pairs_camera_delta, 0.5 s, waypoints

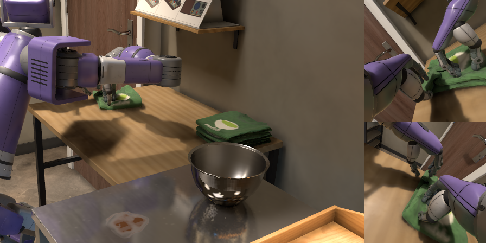R -291 -82 1826, -5 93 37, -31 -37 88, 24, tips 15 27 124, 21 66 125, 4 67 125, -12 67 122. L -362 -130 1885, 30 72 62, -67 62 -41, 28, tips 15 -26 124, 21 -68 126, 4 -68 125, -13 -68 122. Base. Camera 628, 5 -93 -36

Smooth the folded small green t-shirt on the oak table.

R: position x=+0 y=+0 z=+0 grip=+1 thumb thumb_x=-1 thumb_y=+0 thumb_z=+1 index index_x=+0 index_y=+0 index_z=+0 middle middle_x=+0 middle_y=+0 middle_z=+0 ring ring_x=+0 ring_y=+0 ring_z=+0 | L: position x=+9 y=+11 z=+12 rotation rx=+0.0 ry=-0.1 rz=+0.0 thumb thumb_x=+0 thumb_y=+0 thumb_z=+0 middle middle_x=+0 middle_y=+0 middle_z=+0 | base forward=+0 left=+0 turn_left=+0.0
